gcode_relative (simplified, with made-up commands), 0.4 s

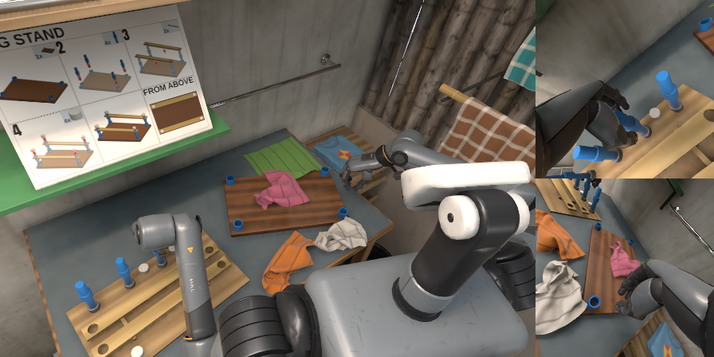R 558 -205 935, 1 0 -100, 53 85 1, 10, tips 17 33 124, 25 60 125, 6 60 125, -14 60 121. L 468 401 907, 1 0 -100, -93 -38 -1, 45, tips 17 -16 123, 26 -78 124, 6 -77 125, -15 -78 121. Base. Camera -116 283 1730, 67 -20 -71, -23 -97 7

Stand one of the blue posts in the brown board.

T1 G91 G1 X0.0 Y0.0 Z0.0 A0.0 B0.0 C0.0 S11.0
T2 G91 G1 X0.0 Y0.0 Z0.0 A0.0 B0.0 C0.0 S31.0
T2 M100 (thumb) 0.0 -3.3 0.0
T2 M100 (index) -0.3 5.3 0.0
T2 M100 (middle) 0.0 6.4 0.0
T2 M100 (ring) 0.4 6.1 0.0
